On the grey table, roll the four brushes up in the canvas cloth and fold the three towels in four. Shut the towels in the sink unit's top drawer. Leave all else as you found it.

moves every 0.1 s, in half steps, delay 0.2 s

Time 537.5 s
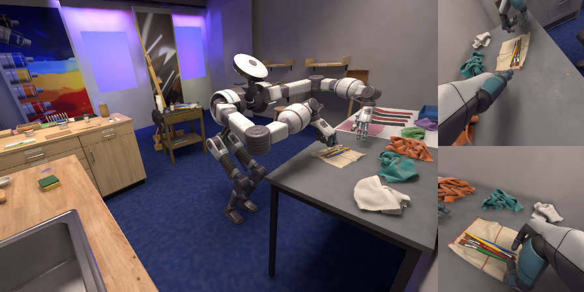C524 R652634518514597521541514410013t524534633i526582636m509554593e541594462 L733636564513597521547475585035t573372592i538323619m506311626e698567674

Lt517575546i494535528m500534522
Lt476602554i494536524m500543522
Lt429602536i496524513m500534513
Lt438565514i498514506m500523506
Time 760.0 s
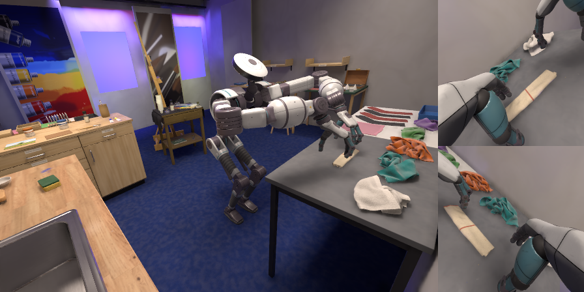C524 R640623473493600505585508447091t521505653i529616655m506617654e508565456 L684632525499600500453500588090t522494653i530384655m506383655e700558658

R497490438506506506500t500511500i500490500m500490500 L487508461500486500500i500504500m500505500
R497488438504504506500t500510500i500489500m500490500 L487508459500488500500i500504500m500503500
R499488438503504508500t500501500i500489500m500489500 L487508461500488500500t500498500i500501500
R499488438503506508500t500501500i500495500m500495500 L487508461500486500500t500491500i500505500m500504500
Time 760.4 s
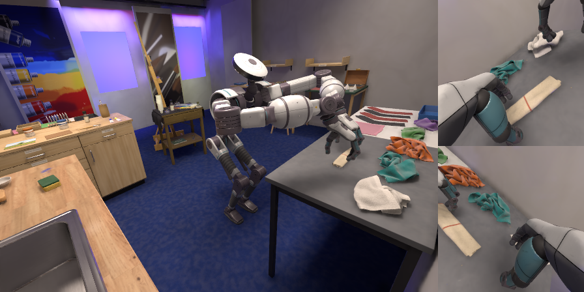C524 R639620460489599509582514445065t521518653i529604655m506603654e508565456 L682633517500600500445500583075t522489653i530393655m506394654e700556647

R499490438504506506500t500502500i500495500m500496500e512490503 L489508461500486498500t499500500i500501500m500501500e496492442
R497490438504504506500 L487510463500488498500e496492446
R497488438504504506500t500501500 L492518475500492500500t500504500i500499500e498500466
R497488438504504506500t500509499i500494499m500496499 L497530492e501510484
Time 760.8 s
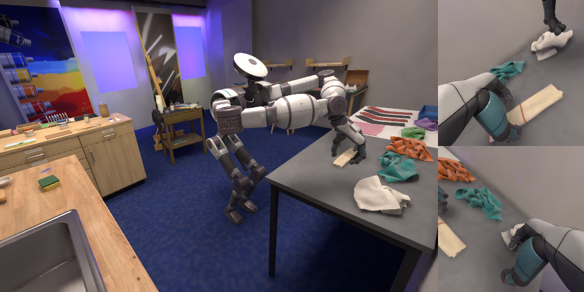C524 R639618449484598513580520443055t522520653i529596655m506595654e510564456 L679635510500600500438500578067t522484653i530397655m506397655e700555638

R498488440503506508500t500501500i501499500m499500500 L502536502
R498488440503506508500 L500536502
R499490438504504506500 L500534500
R496490440504504506500i500501500 L500534500
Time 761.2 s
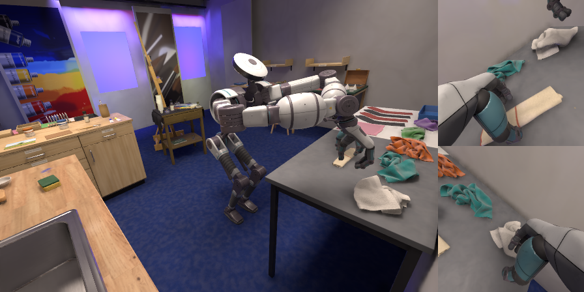C524 R637615435479596517576527441046t521525653i530591654m506593654e515563456 L678641507500600501435499576072t521488653i530396655m506396654e700558632

R497496464m501500500 L500522500
R499498488
hold
hold
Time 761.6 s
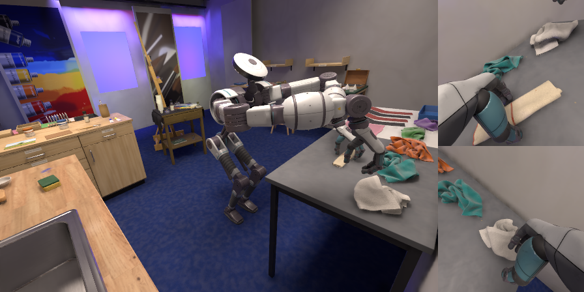C524 R637614425476595520574531440050t521523653i530593655m506594654e518563457 L678647506500600501435499576072t521488653i530396655m506396654e700560632

Lt500498500i500501500m500502500
Lt500495500i500504500m500505500
Lt500491500i500508500m500508500
Lt500490500i500510500m500510500
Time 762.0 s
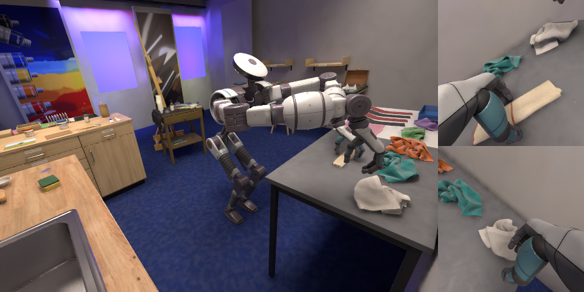C524 R637613426476595520574531440050t521523653i530593655m506594654e518563457 L678646507500600500435500576071t521488653i530396655m506396655e700560632

Lt500497500i500505500m500505500
Lt500497500i500505500m500505500
Lt500497500
Lt500501500i500501500m500501500
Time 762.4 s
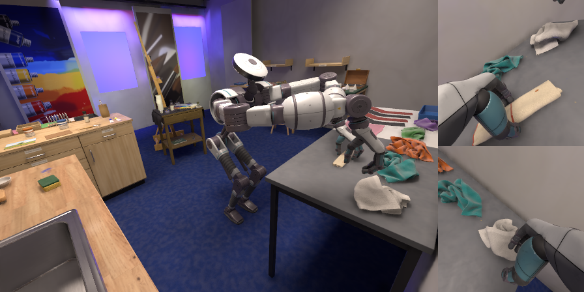C524 R637613426476595520574531440050t521523653i530593655m506594654e518563457 L678646507500600500435500576052t522478653i529405655m506406655e700560632

Lt500497499i500504499m500502499
Lt500495499i500505499
Lm500502500
hold
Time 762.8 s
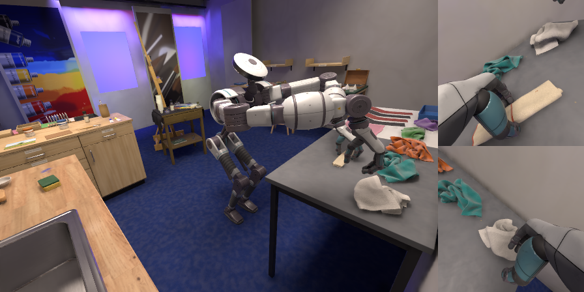C524 R637613426476595520574531440050t521523653i530593655m506594654e518563457 L678646507500600500435500576048t522477653i529408655m506409654e700560632

L500500498m500501500
Lt500499500
Lm500501500
Lt500500501
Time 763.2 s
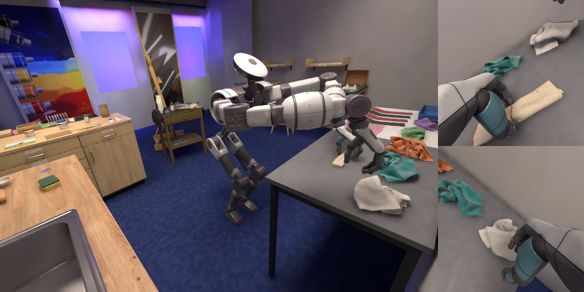C524 R637613426476595520574531440050t521523653i530593655m506594654e518563457 L678646507500600500435500576043t522474653i529411654m506410654e700560632

hold
Lm500501500
hold
Lm500501500
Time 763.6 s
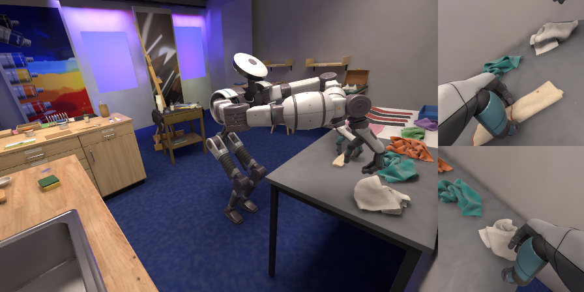C524 R637613426476595520574531440050t521523653i530593655m506594654e518563457 L678646506500600500435500576043t521475654i529412654m506411654e700560632

hold
Lm500501500
hold
hold
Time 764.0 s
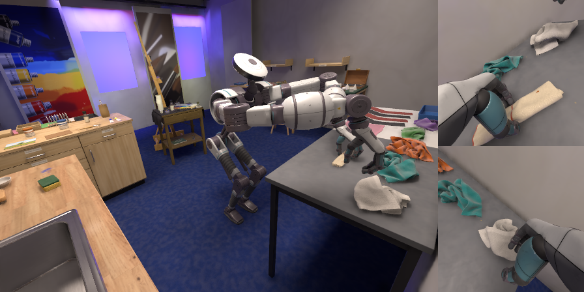C524 R637613426476595520574531440050t521523653i530593655m506594654e518563457 L678646506500600500435500576043t521475654i529412654m506411654e700560632

L513502511
L525502520e502496528
L532500526
L532500528
L532500526
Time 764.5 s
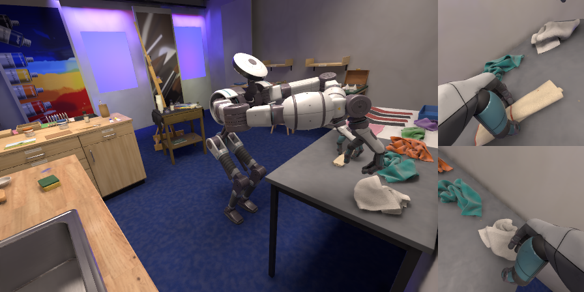C524 R637614425476595520574531440050t521523653i530593655m506594654e518563457 L681646508500600500435500576043t522475654i529412654m506412654e701560634

L528500524
L519500515
Lm500501500
hold
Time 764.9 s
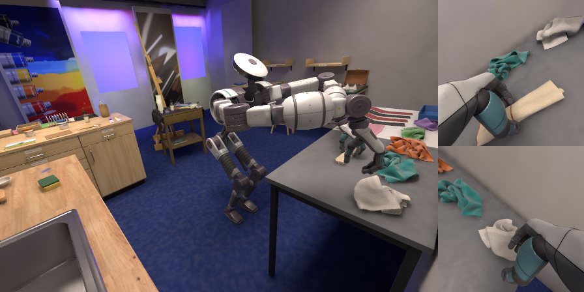C524 R637613426476595520574531440050t521523653i530593655m506594654e518563457 L688646514500600500435500576043t522475654i529412654m506412654e701561643

hold
hold
L517500515e500498522
L536500531e499500540
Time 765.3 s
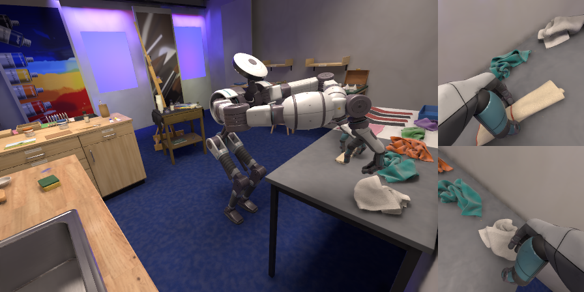C524 R637613426476595520574531440050t521523653i530593655m506594654e518563457 L688646514500600500435500576043t522475654i529412654m506412654e701561643

L547500542e498502552
L547502542e498508552
L547500540e496506550
Re502494500 L545502539e497508548
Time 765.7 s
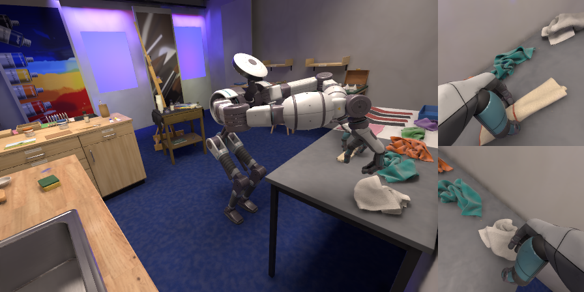C524 R637614426476595520574531440050t521523653i530593655m506594654e518563457 L694646520500600500435500576042t522475654i530412654m506412654e701562649

L545500539e495508546
L547496538e495506546
L545502539t500499499e495512548
L545498537e493506542
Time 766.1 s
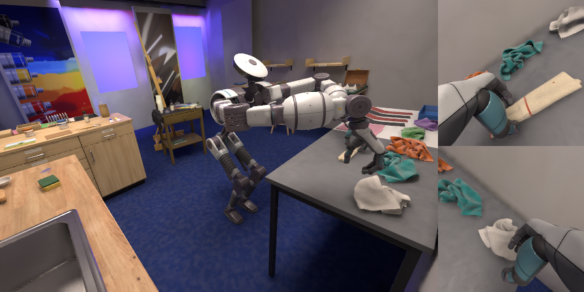C524 R637613425477595520574531440050t521523653i530593655m506594654e518562457 L703646528500600500435500576041t522474654i529412654m506413654e700563660

L543504541e493510542
L545498537e491504539
L545500537
L545500539
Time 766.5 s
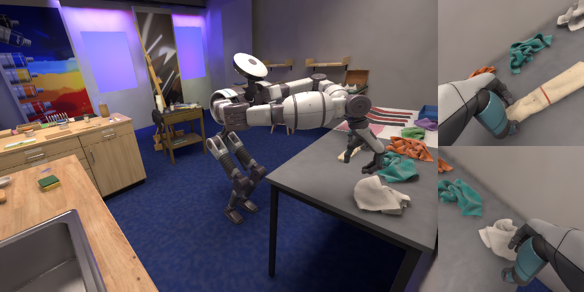C524 R637613426476595520574531440050t521523653i530593655m506594654e518562457 L714646537500600500435500576040t522473653i529413654m506413654e698565671

L545498537
L545500539t499502500i500496500m500496500
L543500539
L545500539e490506531
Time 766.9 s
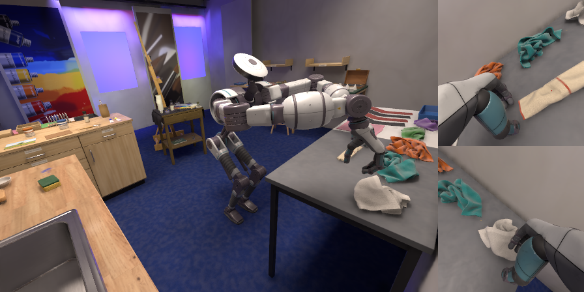C524 R637613426476595520574531440050t521523653i530593655m506594654e518562457 L724646545500600500435500576041t522473653i529412654m506412654e697568679

L545500537e490502529
L544500535e490502529
L526502524
hold
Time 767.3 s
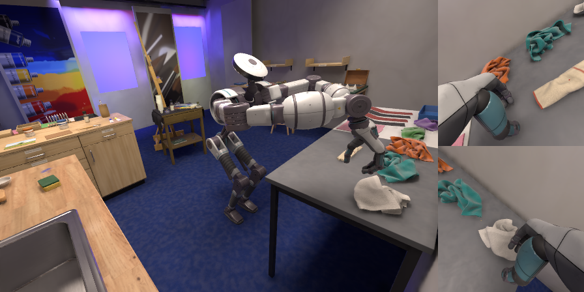C524 R637613426476595520574531440050t521523653i530593655m506594654e518562457 L732646552500600500435500576046t521475653i530409654m506409654e695568684

hold
hold
hold
Lt500502500i500498500m500498500
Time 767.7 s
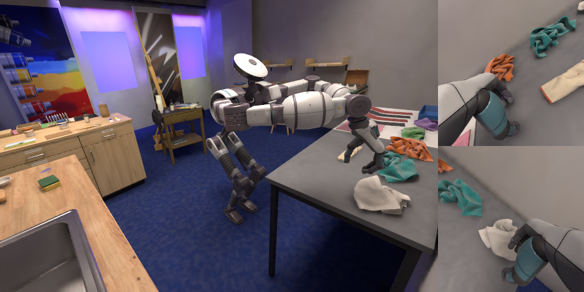C524 R637613426476595520574531440050t521523653i530593655m506594654e518562457 L735646555500600501435499576046t521475653i530409654m506409654e694569686

Lt500506500i500494500m500494500
Lt500509500i500491500m500491500
Lt500508501i500493501
Lm500496500
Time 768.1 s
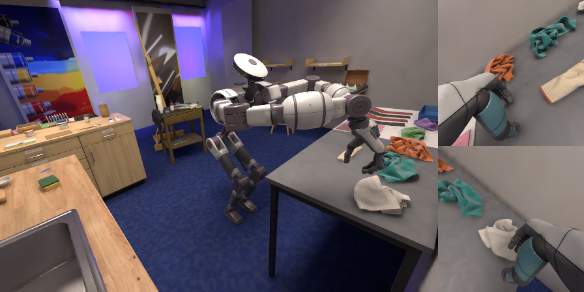C524 R637613426476595520574531440050t521523653i530593655m506594654e518562457 L735646555500600501435499576054t521479653i530405654m506404654e694569686

Lt500502500i500499500
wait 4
L500498500
hold
hold
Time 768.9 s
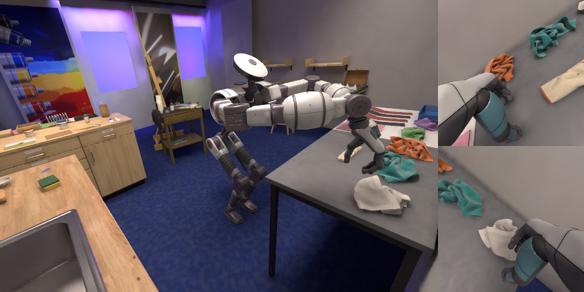C524 R637613426476595520574531440050t521523653i530593655m506594654e518562457 L735646555500600501435499576066t521485653i530399654m506399654e694569686

hold
L500496500
L500478500
L500456500
L500444500
L500446500
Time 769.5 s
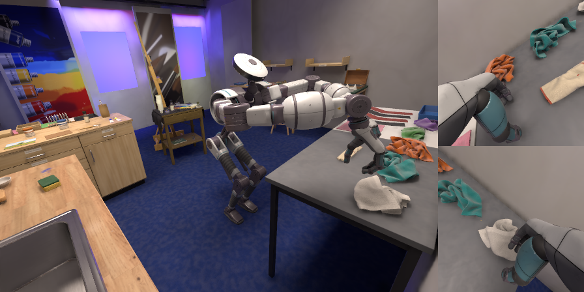C524 R637613426476595520574531440050t521523653i530593655m506594654e518562457 L735643555500600500435500576066t521485653i530399654m506399654e694568686

L500466500500500500500
hold
hold
hold
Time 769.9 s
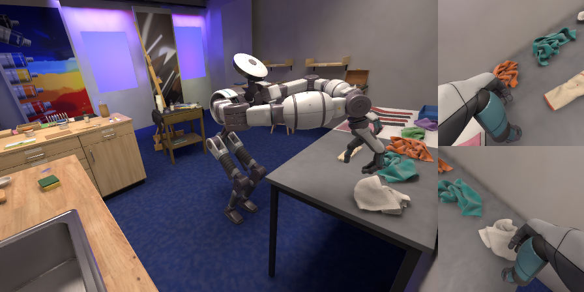C524 R637613426476595520574531440050t521523653i530593655m506594654e518562457 L735634555500600500435500576066t521485653i530399654m506399654e693567687

hold
hold
L474502478
L449502456
L434502443
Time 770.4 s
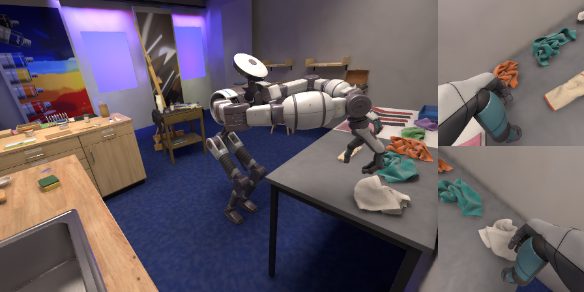C524 R637613426476595520574531440050t521523653i530593655m506594654e518562457 L735634555500600500435500576066t521485653i530399654m506399654e694567687

L434502443
L436502447e514486451
L436502447e512478449
L436502447
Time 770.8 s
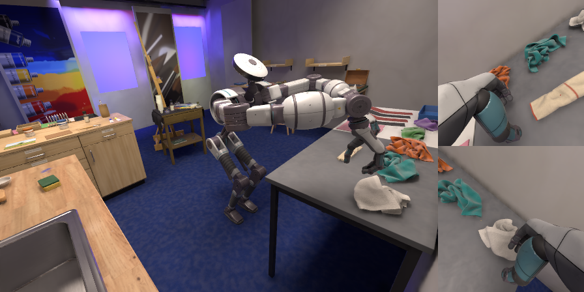C524 R637613425476595520574531440050t521523653i530593655m506594654e518562457 L723635545500600500435500576066t521485653i530399654m506399654e696566679

L436504447
L436500445
L434502445e509482436
L436502447
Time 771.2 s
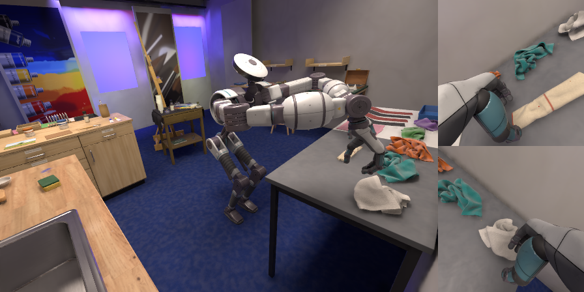C524 R637613425476595520574531440050t521523653i530593655m506594654e518562457 L708635532500600500435500576066t521485653i530399654m506399654e699562665

L439504449
L460522467
L485542487
L498552498e505516492
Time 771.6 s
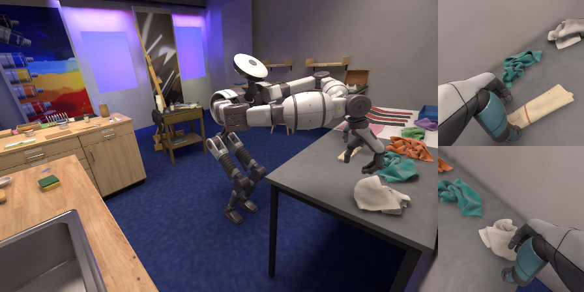C524 R637613425476595520574531440050t521523653i530593655m506594654e518563457 L695636522500600500435500576066t521485653i530399654m506399654e700560653

L500548500e503514490
L500530500e502510496
Le500506498
L500498498
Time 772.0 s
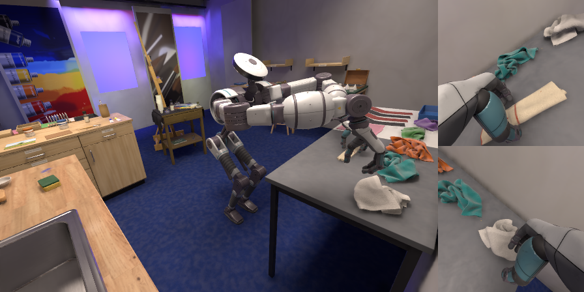C524 R637613426476595519574531440050t521523653i530593655m506594654e518562457 L695644521500600500435500576066t521485653i530399654m506399654e701562652

hold
Lt500498500i500502500m500502500
Lt500494500i500505500m500505500
Lt500491500i500508500m500508500
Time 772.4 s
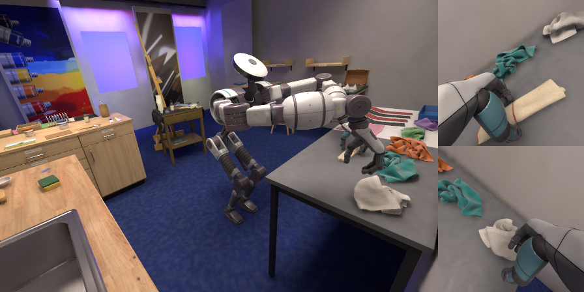C524 R637613426476595520574531440050t521523653i530593655m506594654e518562457 L694646521500600500435500576066t521485653i530399654m506399654e701563651

Lt500489500i500510500m500510500
Lt500490500i500511500m500511500
Lt501500500i500501500m500501500
Lt501497499i500503499m500501499
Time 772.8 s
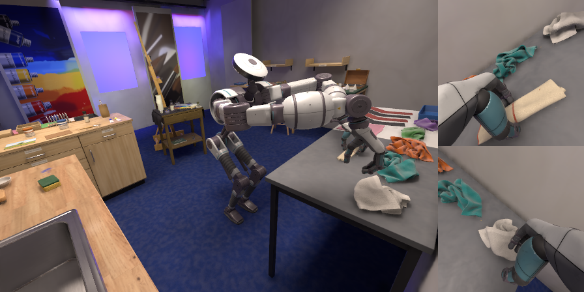C524 R637613426476595520574531440050t521523653i530593655m506594654e518562457 L694646521500600500435500576045t521475653i530409654m506409655e701563651

Lt500496499m500502499
hold
Li500503500
hold
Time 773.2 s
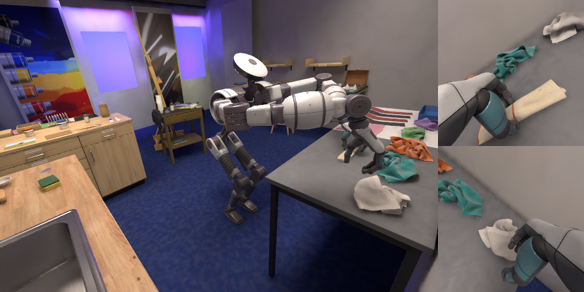C524 R637613426476595520574531440050t521523653i530593655m506594654e518562457 L694646521500600500435500576041t522473653i530412654m506411654e701563651

hold
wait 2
Lt500496500
hold
hold
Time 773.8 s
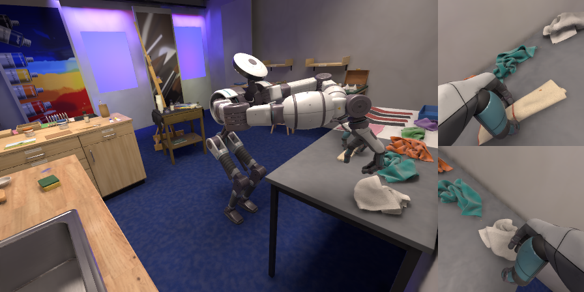C524 R637613426476595520574531440050t521523653i530593655m506594654e518562457 L694646521500600500435500576041t521473653i530412654m506412654e701563651

Li500503500m500502500
hold
Lt500496499
Lt500495499
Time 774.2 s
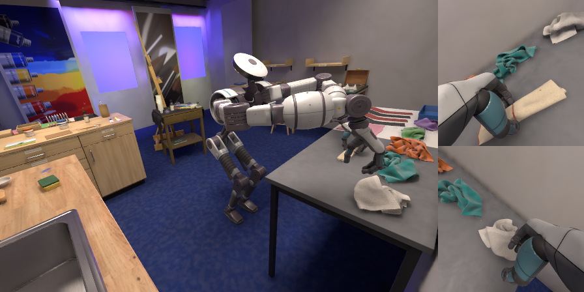C524 R637613426476595520574531440050t521523653i530593655m506594654e518562457 L694646521500600500435500576041t521473653i530412655m506412654e701563651

hold
hold
L517502513
L532502526
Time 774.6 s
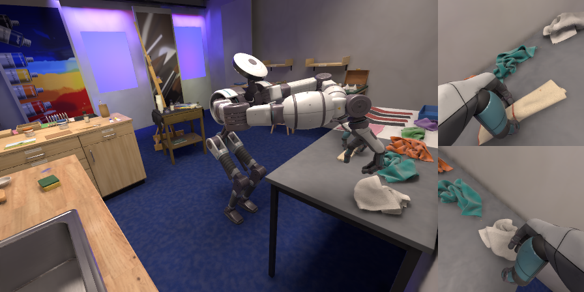C524 R637613426476595520574531440050t521523653i530593655m506594654e518562457 L694646521500600500435500576040t521473653i530412655m506412654e701563651

L542502535m500502500
L542502535
L544502535i500503499e495506544
L542502533e493498538
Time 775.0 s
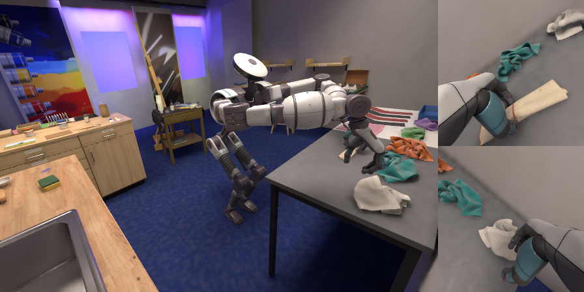C524 R637613426476595520574531440050t521523653i530593655m506594654e518562457 L701646527500600500435500576040t521473653i530412655m506412655e701565659

L542502533
L542502533i500503500
L544500535
L540502533
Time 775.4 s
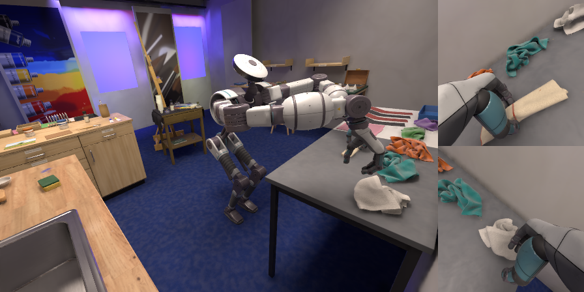C524 R637613425476595520574531440050t521523653i530593655m506594654e518563457 L710646534500600500435500576040t522473653i530413654m506412655e699566667

L525502520
L510502507m500502499
hold
L500502500
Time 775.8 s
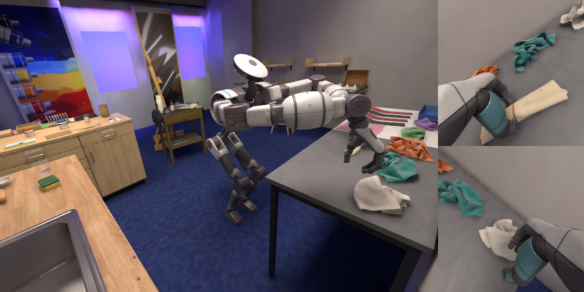C524 R637613426476595520574531440050t521523653i530593655m506594654e518563457 L715646538500600500435500576039t522473653i530413655m506413655e698567672

hold
L504502504
L521502518
L538502531
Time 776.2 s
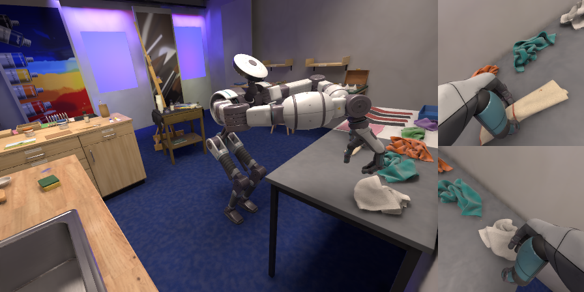C524 R637613426476595520574531440050t521523653i530593655m506594654e518563457 L715646538500600500435500576039t522473653i530413655m506413654e698567672

L545502537
L545502539
L545502537e490504533
L547502538e490502531
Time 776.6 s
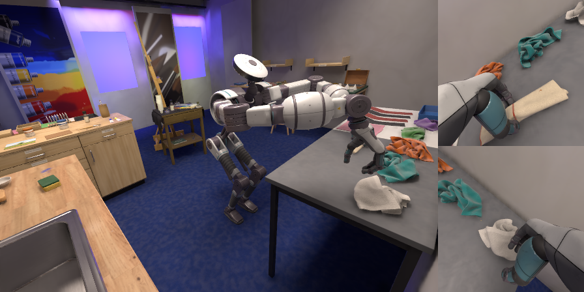C524 R637613426476595520574531440050t521523653i530593655m506594654e518563457 L722646544500600500435500576039t522473653i530413655m506413654e697569677

L547502538e490502529
L544500535
L526502522
hold
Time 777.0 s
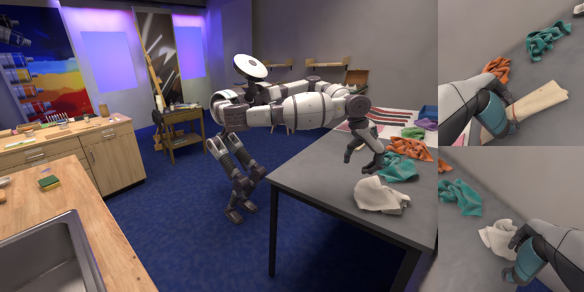C524 R637613426476595520574531440050t521523653i530593655m506594654e518563457 L733646553500600500435500576039t522473653i530413655m506413654e695570685

hold
hold
Lt500496500m500501500
Lt500502500i500497500m500496500
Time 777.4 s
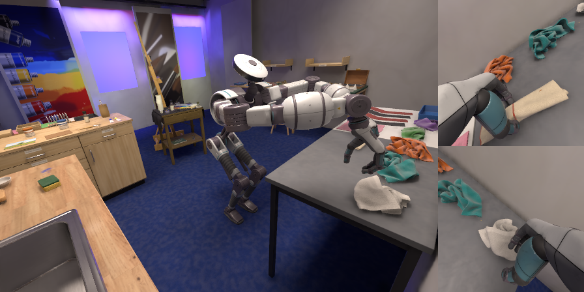C524 R637613426476595520574531440050t521523653i530593655m506594654e518563457 L734646554500600500435500576039t521473653i530413655m506413654e695570685

Lt500509500i500489500m500489500
Lt500512500i500487500m500487500
Lt500510500i500490500
hold
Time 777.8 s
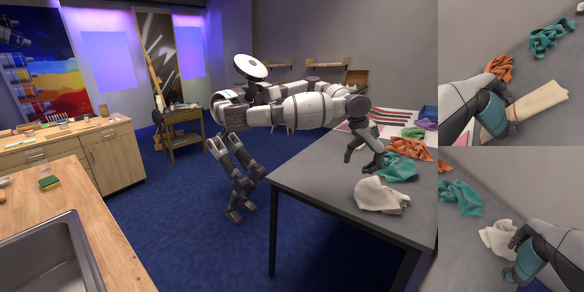C524 R637613426476595520574531440050t521523653i530593655m506594654e518563457 L734646554500600500435500576052t521478653i530406655m506405654e695570685

L500498500
Lm500499500
hold
hold
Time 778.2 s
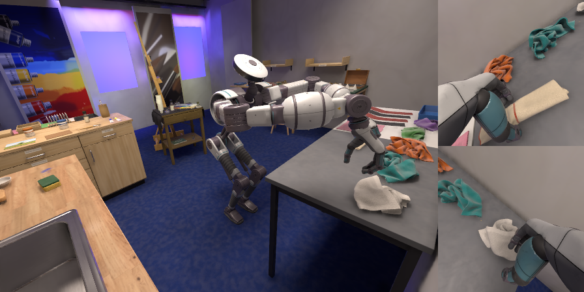C524 R637613426476595520574531440050t521523653i530593655m506594654e518563457 L734646554500600500435500576066t521485653i530399655m506399654e695570685

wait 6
L500488500
L500464498
L500440496
L498430496
L498440496
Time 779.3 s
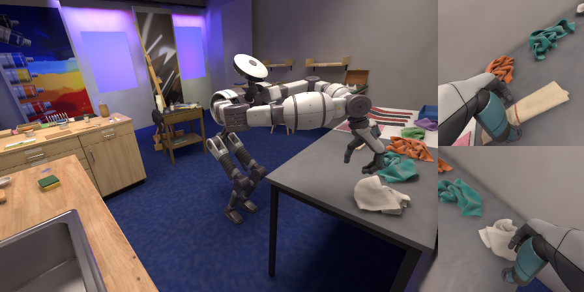C524 R637613426476595520574531440050t521523653i530593655m506594654e518563457 L734643554500600500435500576066t521485653i530399655m506399654e694570686

L500468498
hold
hold
hold
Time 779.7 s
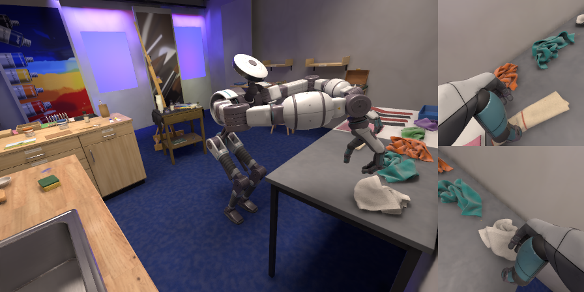C524 R637613426476595520574531440050t521523653i530593655m506594654e518563457 L734632553500600500435500576066t521485653i530399655m506399654e694568686

R504500502t500503500i500497500m500498500 L499496490t500497500i500503500m500502500
R510502505t500505500i500496500m500495500 L498494476502502502500t500493500i500506500m500506500e508484473
R517504509i500496500 L499490458506502504500t500490500i500509500m500509500e513472453
R523506512t500507499i500496500m500498500 L502488444508502505500t500490500i500506500m500510500
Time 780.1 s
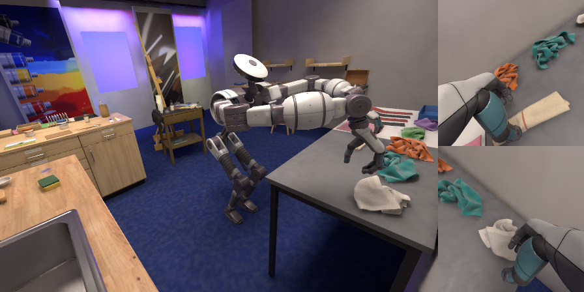C524 R637613426476595520574531440049t521523653i530592655m506593654e519563457 L734632553500600500435500576065t521485653i530400655m506399654e694568685

R529504516t500501500i500499500 L501484430510502507500t500497500i500505500m500504500
R533506520m500499500 L502482420509502509500t500498500i500505500m500504500
R536504523 L502478414509504509500t500501500i500501500m500500501e516468393
R536506523 L500480414512504507500t500493499i500505499m500503500e510468394
